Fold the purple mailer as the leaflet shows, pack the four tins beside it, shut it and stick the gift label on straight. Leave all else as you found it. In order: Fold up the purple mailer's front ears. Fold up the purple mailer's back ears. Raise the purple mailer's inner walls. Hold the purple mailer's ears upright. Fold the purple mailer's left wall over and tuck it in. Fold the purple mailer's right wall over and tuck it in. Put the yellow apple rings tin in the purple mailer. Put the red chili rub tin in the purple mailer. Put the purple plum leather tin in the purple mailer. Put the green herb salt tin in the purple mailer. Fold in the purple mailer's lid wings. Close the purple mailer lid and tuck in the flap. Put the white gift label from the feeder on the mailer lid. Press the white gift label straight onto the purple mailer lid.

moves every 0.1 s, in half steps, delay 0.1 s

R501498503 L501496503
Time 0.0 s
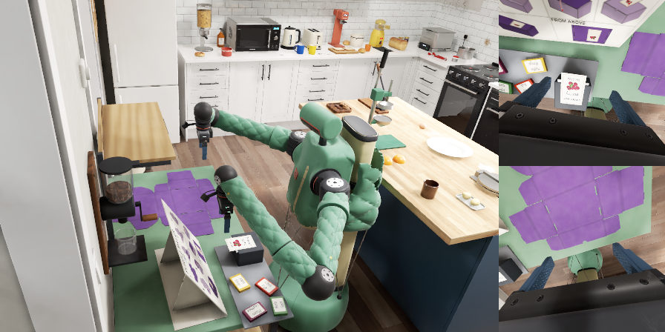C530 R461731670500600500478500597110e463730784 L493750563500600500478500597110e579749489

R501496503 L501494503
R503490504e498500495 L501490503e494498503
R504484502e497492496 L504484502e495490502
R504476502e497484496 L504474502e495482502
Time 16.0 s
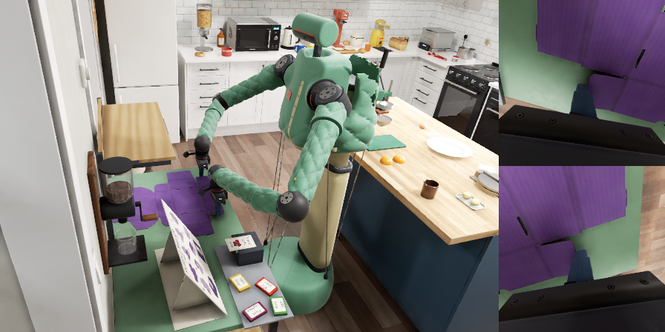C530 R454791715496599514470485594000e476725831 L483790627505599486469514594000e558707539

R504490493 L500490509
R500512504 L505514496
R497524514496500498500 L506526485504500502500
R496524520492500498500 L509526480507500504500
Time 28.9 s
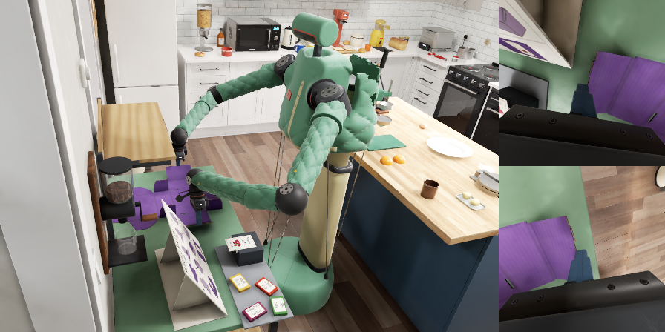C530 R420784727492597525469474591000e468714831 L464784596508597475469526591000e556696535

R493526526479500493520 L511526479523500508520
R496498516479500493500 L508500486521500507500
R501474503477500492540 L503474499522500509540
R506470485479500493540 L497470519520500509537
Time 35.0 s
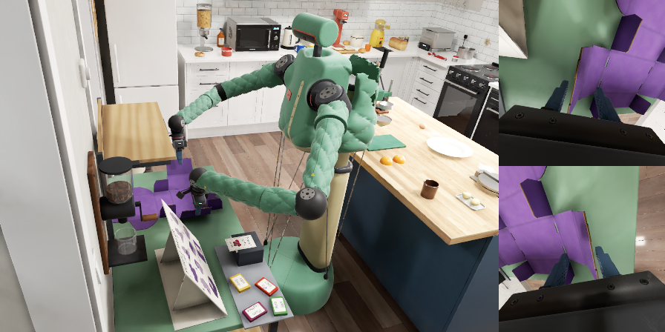C530 R425772712510595471470531590050e475713842 L459771611490595529470469590050e571696530

hold
R488496498501500494500 L515498506497500505500
R468496492504500488500 L533498511493500512500
R441494482509500480500 L557498517489500521500
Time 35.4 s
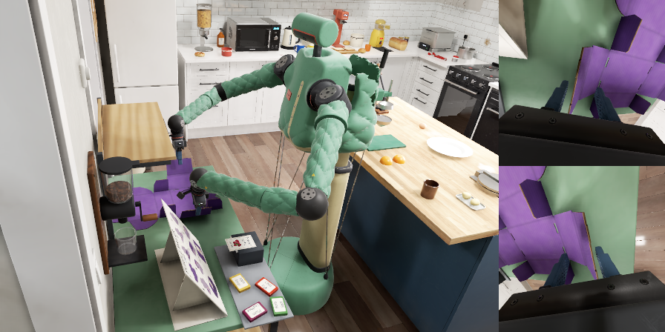C530 R424772712511595471470531590050e474713841 L460771611488595529470469590050e572696529

R425494476512500473500 L573496521487500529500
R409492470516500470500 L587498524484498534500
R418494468519498469497 L583496526485498537500
R447496451522494471500 L565498530483498536500
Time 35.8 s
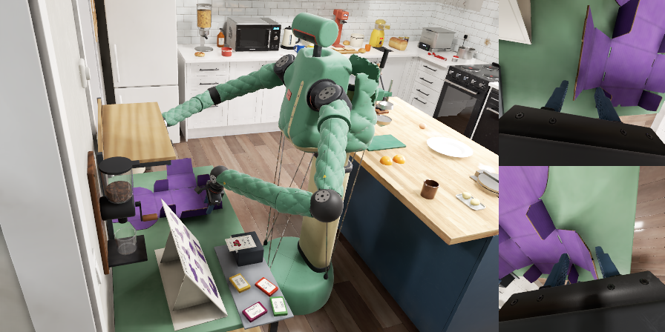C530 R409771708528594479475529593050e464714825 L473771615471594520475472593050e586695526

R483500439527492476497 L537500533482496534497e526528507
R507506431529490479500 L513504536482494534500e500540516
R513506428528488481497e456488361 L499504536482492534500
R515506429528488481500e455470363 L492504536480492533500
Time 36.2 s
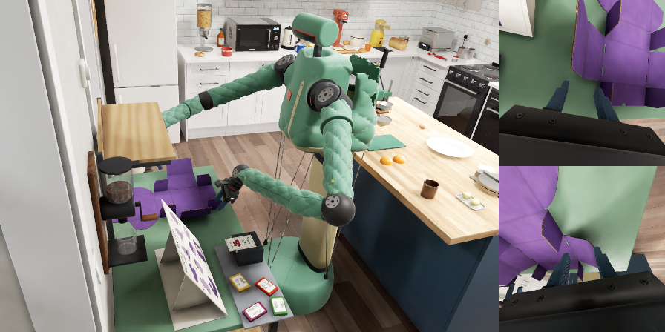C530 R403772696546589496475517595044e453714800 L482772622448585508479478595047e594699526

R514502431528490481500e455452363 L491504538479492534497
R509500448522492484500e463452385 L492504536479492534500
R509498466514494491500e476462417 L495502536479490534500
R505498487e485478447 L495502540479490534500
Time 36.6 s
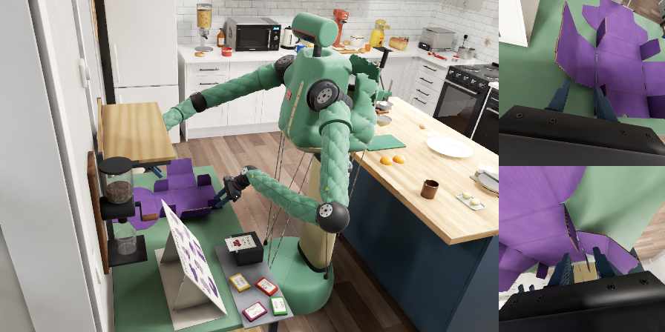C530 R405773682557580516469503595041e445706777 L480773628430571494478486596044e593712532

L495502540479490534500
R503498504500500500500 L495502538479492534500
R504498502 L496502537480492533496
L496502537482492534500
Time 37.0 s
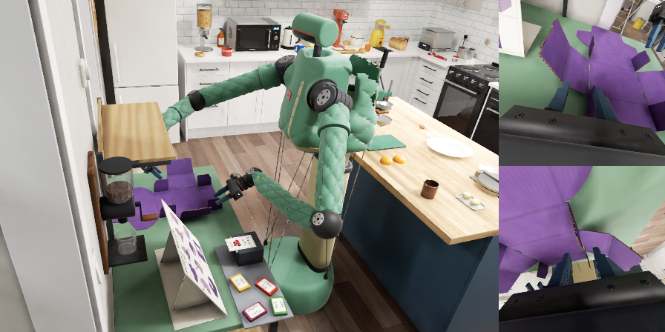C530 R406773680558579519468500595041e443702773 L479774636416551480473494596044e591727542

L496502534483492532500e480554546
R502498501 L498500529484494526500
L499498520489496517500
L501498512495498509500
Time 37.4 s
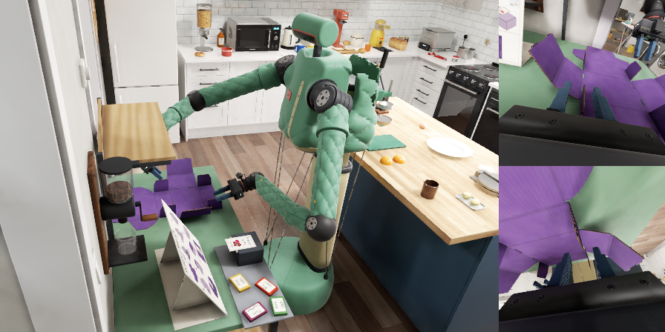C530 R406773679558579520468500595041e443703772 L478775642409529471469499595040e589738551

hold
hold
hold
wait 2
R502498505 L502498505
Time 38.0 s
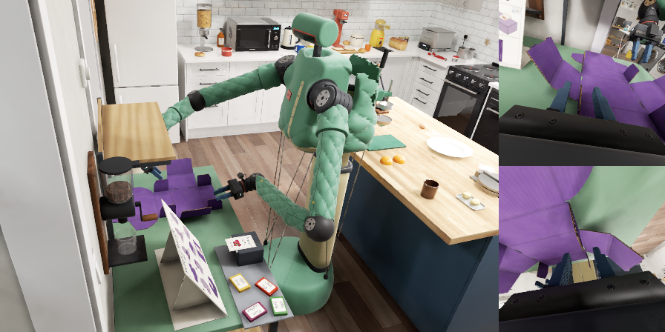C530 R406773680558579520468500595041e443703772 L478775643408525469468500595040e589740552

hold
hold
R502496501
hold
R502500501500500500495 L502500501499498502496
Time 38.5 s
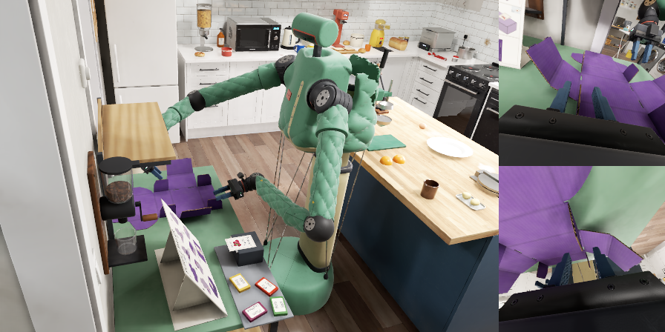C530 R406773680558579520468500595041e443703773 L478775644408525469468500595040e589740552

R502512501e497494476 L501512503
R502530501500500500486e495490470 L502530505500498500487
R500554500500498500500e502504458 L501556507
R498572499500498500491e509524448 L501570507499498502491
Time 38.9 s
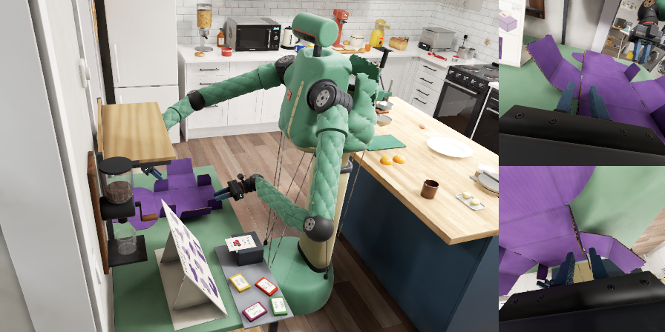C530 R406776680559579520468500595027e443701771 L478778644408524468467500594027e589741554

R500560496 L501558507
R502532496 L500532509
L502514505
R504502502
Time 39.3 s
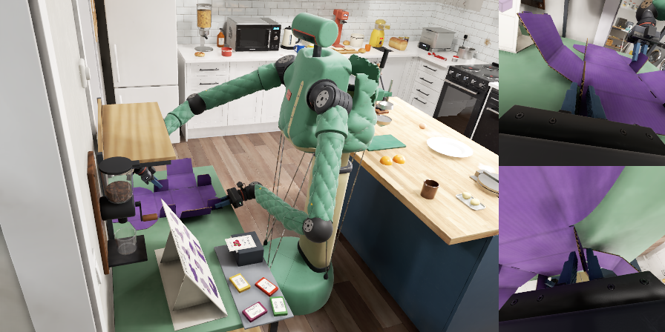C530 R405788679559578520467500594018e444705766 L478790645408523467466500594018e589746558

hold
R502498501499500502482 L501496503500500500482
hold
R501496503500500500500
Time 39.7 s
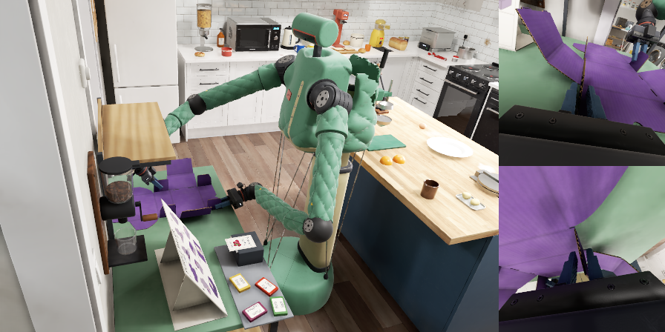C530 R406789679558579520467500594018e444705766 L478790645408523467466500594014e589746558

hold
L502498501
hold
hold
L500496500502498492500
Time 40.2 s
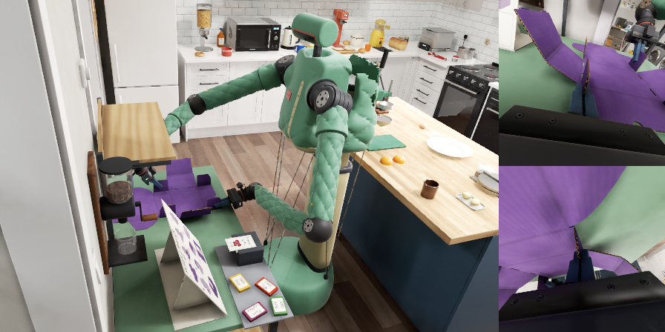C530 R406789678558579520467500594002e444705766 L478790645408523468467500594002e589746558

L498494499503498486500
L496490498506498476500e479486489
L495488497510498469500e474480486
R501496503499500502500 L492488498513498464500e471478487
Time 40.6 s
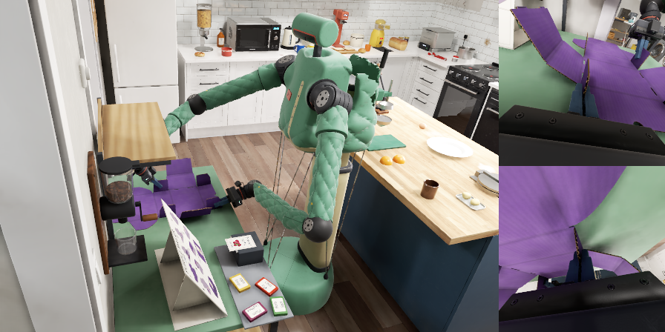C530 R406789679558579520467500595002e444705766 L477789645411532469467500594002e588744556

R503494504499500506500 L490488497513498464500e469482490
R506490506495498518500 L490488497512498461500e464482490
R510486507489498528500 L490490497512498461500e462480491
R513486509487500534500 L489490499513498462500e458478494
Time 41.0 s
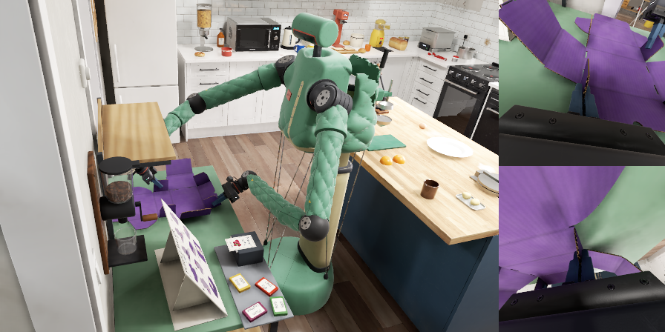C530 R406788678553582519467500595002e444705770 L475787644422556473467500594002e583740553

R513486509487500536500 L488492498513498462500
R514488508487498538500 L487492495512498461500
R514488508487498536500 L487494495511498463500
R516490508487498536500 L487494495511498463500
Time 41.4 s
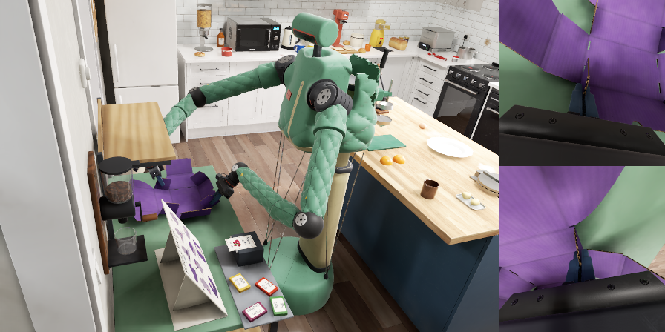C530 R408786679531595511468500595002e444701785 L472786644440577479467500594002e576735551

R517490507487498536500 L487496495511498463500
R519492508487498538500e507494547 L485498494512498461500e450484505
R519492508487498536500e508494540 L485500494511498463500
R519494508488498535500 L485500494510498464500
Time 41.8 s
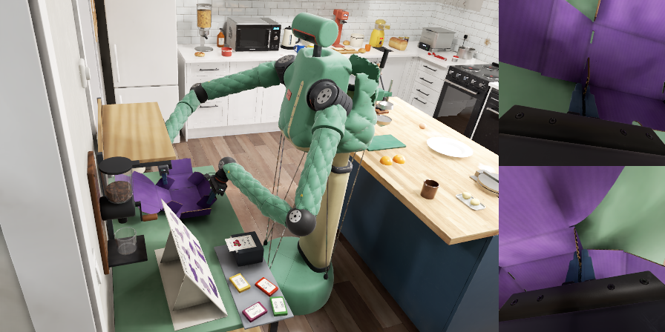C530 R411785681504600502468500595002e446699797 L470785643463592488467500595002e568732551

R519496508488498535500 L485502494510498464500
R519496508487498536500 L485504494510498464500
R519498508487498536500 L485506494510498464500
R519498508488496535500 L485508494512498465500
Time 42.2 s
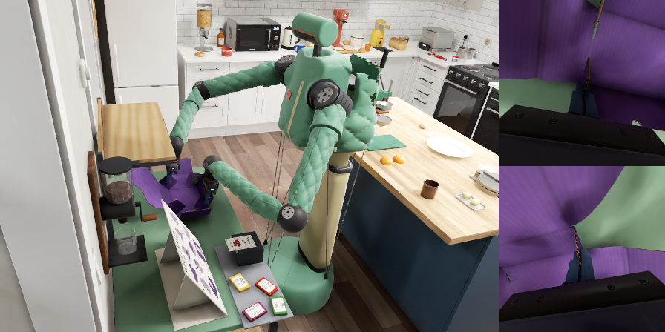C530 R414784682478597493468500595002e449700807 L467785642489599496467500595002e560730553

R520500506487498536500e516518525 L485510494512498465500
R520502506487498536500 L487510495511498467500
R518504505487498536500 L488510496508500472500
R518504505487498536500 L491510495504498484500
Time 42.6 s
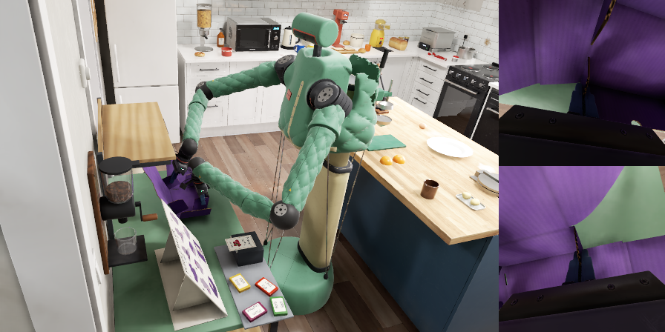C530 R418784683454587484468500595002e452703813 L464785641516599506467500594002e553730557

R518506505487498536500 L493510496
R518506505487498536500e524536510
R518508505488498535500e522534505
R515506501490498527500
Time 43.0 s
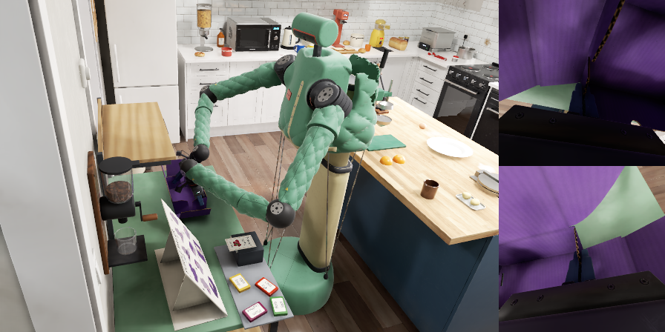C530 R420785684433571477467500595002e458711818 L463786640524597509466500594002e550731559

R512504499494498520500
hold
hold
hold
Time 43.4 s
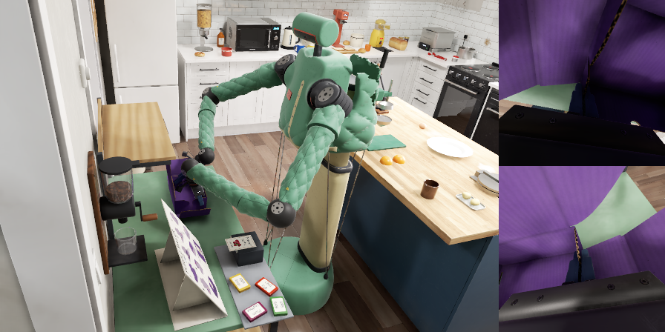C530 R422785685426563475468500595002e460713819 L463786640523597508467500594002e550730559

R506506497496498512500 L499510497499500502518
hold
hold
hold
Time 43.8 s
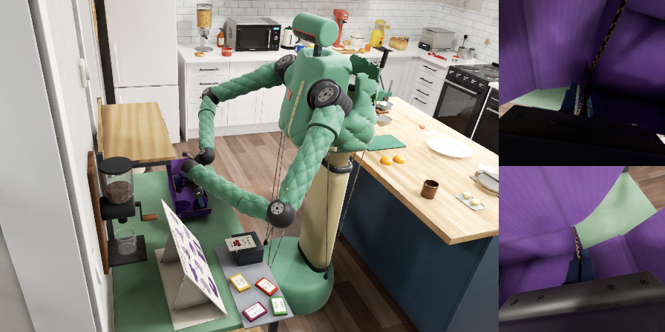C530 R422785685426562474467500594002e460713819 L462787640523597508467500594020e550731559

L502486501
L502470501
L504442497499500502497e487478491
L506414492497500505500e488468480
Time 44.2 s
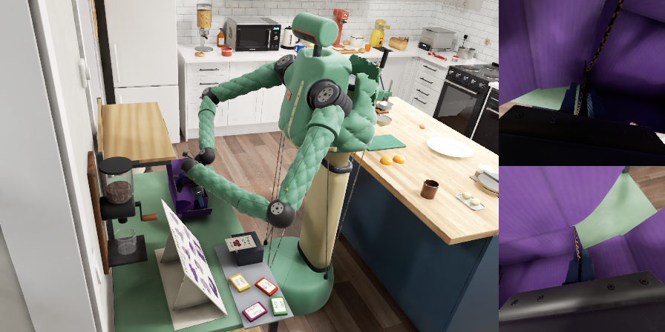C530 R422785685426562473466500594002e460713820 L462785640522597508467500594020e550730559

L505398478496500516500e504460466
L505404457498498526500e530460452
L503422431506498531500e562458438
L500450411519498528500e587464435
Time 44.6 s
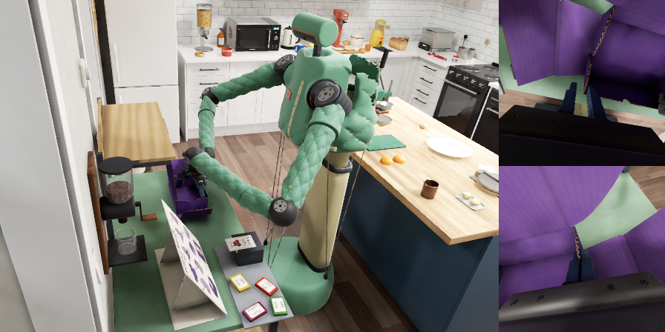C530 R422785685426562473466500594002e460713819 L463767636512599506466499594020e553722551

L497476403528498524483
L501492401532498521500
L506506404534498521500
L512522405536500517500
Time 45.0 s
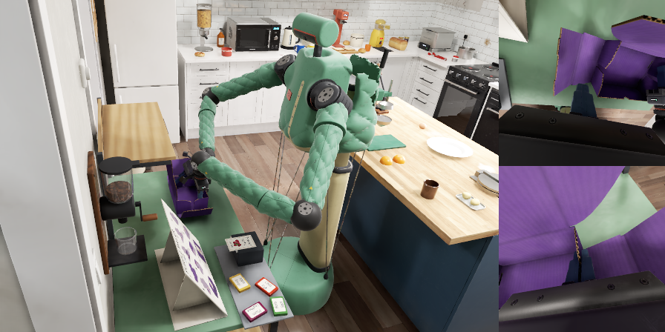C530 R422785685426562473466500594002e461713820 L463760617494597522467477592000e573715538

L515538420535500514500
L512552434535500514500
L509568457535500514500
L501584489535500514500
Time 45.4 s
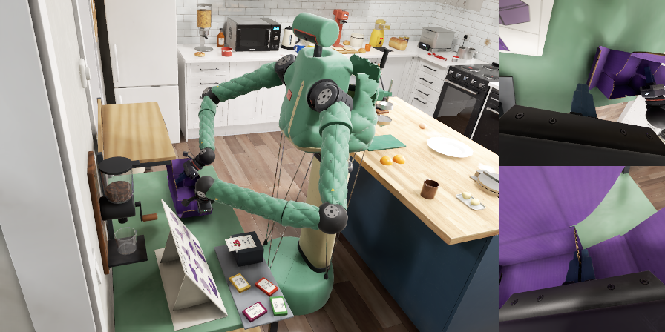C530 R422785684426562473466500594002e461713820 L465768599484587546471451582000e594713533

L492586523530498511500
L483580550523498508500
L480556559513500505500
L483538554507500504500e470540531
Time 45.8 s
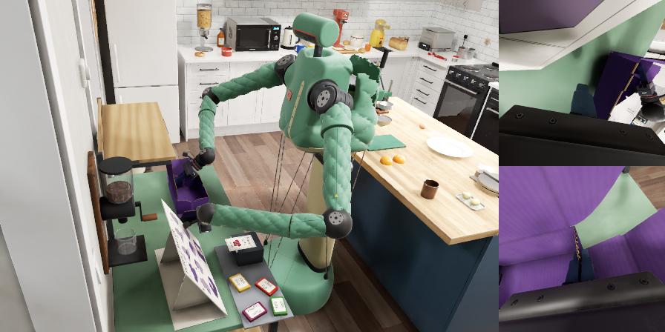C530 R422785684426562473466500594002e461713820 L464785601477574564475432569000e598723539

L491518534
L498504517
L501500507500500500500
hold
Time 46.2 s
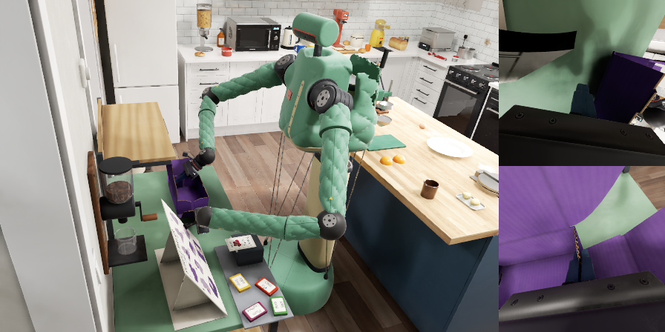C530 R422785684426562473466500594002e460713819 L461791609476571566476430567000e596728542

hold
hold
L498498517
L491500534500502500500
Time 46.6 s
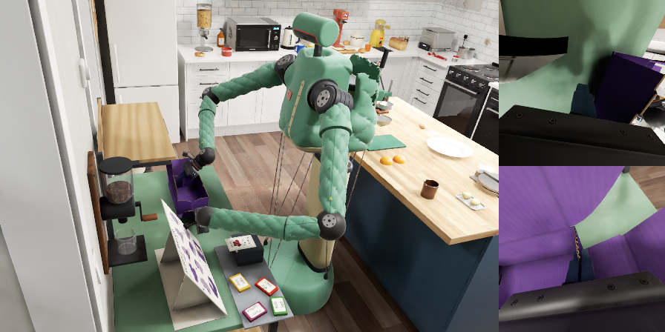C530 R422785684426562473466500594002e460713820 L461791609476571566476429567000e595729543

L484502551
L482500556501502498500
L487484550
L492468541500502500511
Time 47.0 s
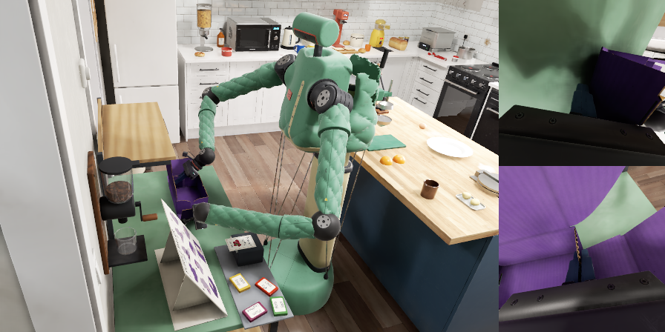C530 R422786685427563475467500595002e460713819 L458790617477571567477429567000e591732545

L492466541
L493472539500500500522
L491476538
L494480533498500499512
